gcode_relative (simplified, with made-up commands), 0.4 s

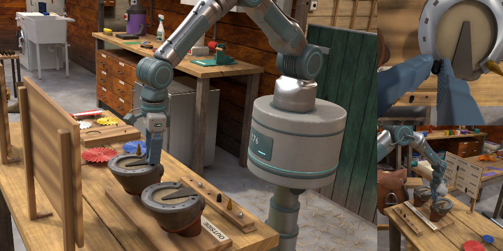R 644 173 136, 0 -1 -100, -12 -99 1, 12. Base. Camera 1004 1180 622, -40 -85 -34, -91 40 5

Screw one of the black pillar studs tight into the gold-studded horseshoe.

G91 G1 X-3.9 Y2.4 Z-0.1 A0.0 B-0.2 C-40.1 S7.8
